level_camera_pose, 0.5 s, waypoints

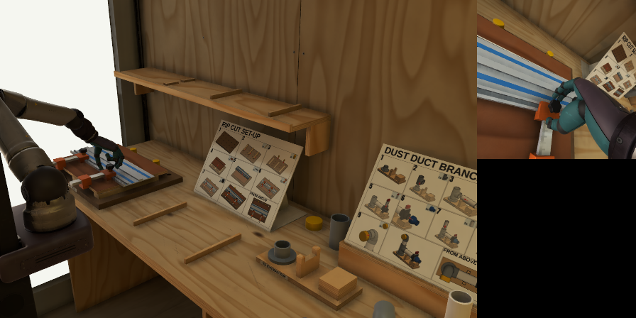R -509 711 1712, -2 100 -1, 90 2 44, 44, tips 15 17 124, 24 76 125, 7 77 126, -10 41 65, -22 40 59. Base. Camera 811, 0 37 93, 100 1 0
R373678678498600499590502544044t500500500i500500500m500500500r500500500l500500500 B500500500

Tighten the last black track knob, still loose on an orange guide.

R373678677500600499522501598044l500499501
